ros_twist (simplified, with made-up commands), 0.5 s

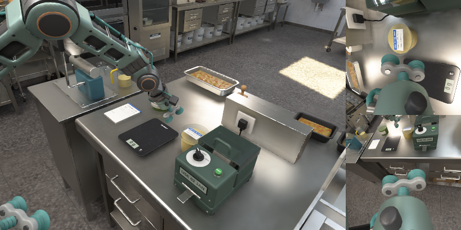R 405 -25 343, 33 79 -51, 91 -41 -6, 40. L 620 484 189, 47 21 -86, -77 -39 -51, 40. Camera 615 -240 685, 0 83 -56, 100 3 4

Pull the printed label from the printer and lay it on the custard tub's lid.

finished: true
